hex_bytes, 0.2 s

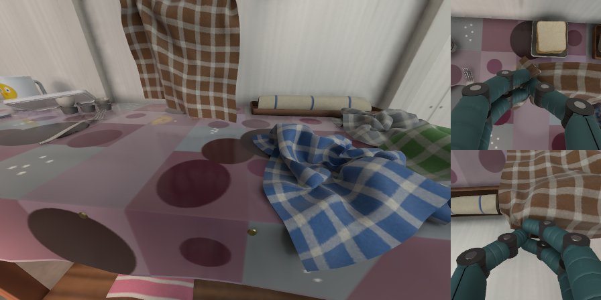R -11 -142 371, 5 90 43, -100 1 10, 0, tips 0 -6 144, 12 4 147, -12 1 145. L -166 -144 385, 5 90 44, 99 0 -11, 0, tips 0 7 145, 12 -3 146, -12 -4 146. Base. Head 6 29. Camera 926, 0 48 88, 100 0 0

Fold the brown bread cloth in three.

6C08028947FE7DF803FFF80080080080080080080080080093A7FC89F804823802FF0800800800800800800800800800800800800800800
